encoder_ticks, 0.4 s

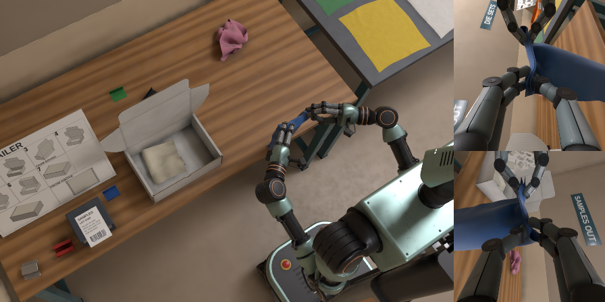R joints -14 -5 127 63 -62 -51, 466 -40 1055, 60 79 -13, 20 0 98, 0, tips 0 -6 147, 12 6 147, -12 6 148. L joints -16 -4 127 63 -59 -51, 465 49 1046, 64 -76 -13, -21 0 -98, 0, tips 0 6 147, 12 -6 148, -12 -5 148. Torso joints 761. Base. Camera 63 644 2476, 28 -25 -93, -54 -84 6
1886,1990,3487,2763,1343,1469,0,0,-6,147,12,6,147,-12,6,148,1863,2003,3491,2763,1379,1465,0,0,6,147,12,-6,148,-12,-5,148,761,0,0,2048

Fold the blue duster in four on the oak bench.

1885,1991,3487,2764,1344,1469,0,0,19,132,12,-11,138,-12,-14,137,1863,2004,3490,2764,1379,1465,0,0,-19,132,12,13,138,-12,15,138,761,0,0,2048
